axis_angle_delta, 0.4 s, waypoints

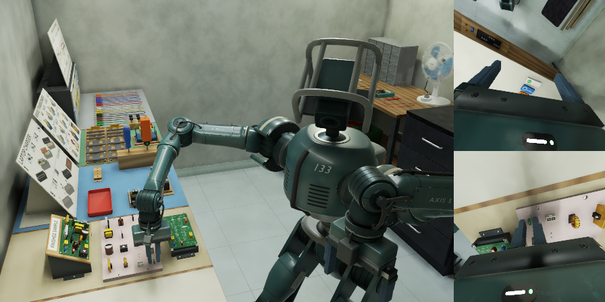R 495 -245 21, 0 0 -100, 96 -29 0, 15. L 350 366 317, 0 0 -100, 0 100 0, 110. Base. Camera 869 710 865, -51 -75 -43, -83 56 0

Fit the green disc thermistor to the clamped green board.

right position: 0.0 0.0 -0.6; rotation: -0.42 -0.55 0.72 0.4
left position: 0.0 0.0 0.0
base: 0.0 0.0 0.0
